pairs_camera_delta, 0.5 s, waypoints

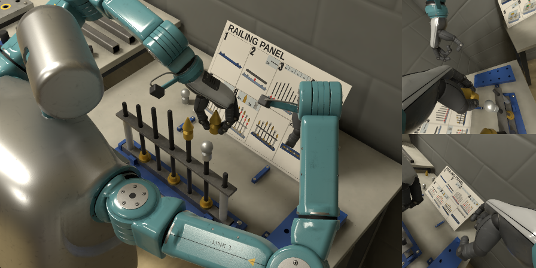R 196 -4 1059, -16 63 76, 43 -64 63, 27, tips 16 18 106, 16 76 108, 6 44 74. L 32 -18 1114, 0 68 73, -98 -13 12, 16, tips 16 -29 124, 24 -60 125, 6 -60 125. Base. Camera 1117, 0 -69 -73

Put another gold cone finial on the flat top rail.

R: position x=+0 y=+0 z=+0 grip=+1 thumb thumb_x=+0 thumb_y=+0 thumb_z=+0 index index_x=+0 index_y=+0 index_z=+0 middle middle_x=+0 middle_y=+0 middle_z=+0 | L: position x=+21 y=+87 z=+30 rotation rx=-0.3 ry=+2.0 rz=+2.0 grip=-15 thumb thumb_x=+2 thumb_y=-12 thumb_z=-3 index index_x=-1 index_y=+8 index_z=-2 middle middle_x=+0 middle_y=+4 middle_z=-2 | base forward=+0 left=+0 turn_left=+0.0
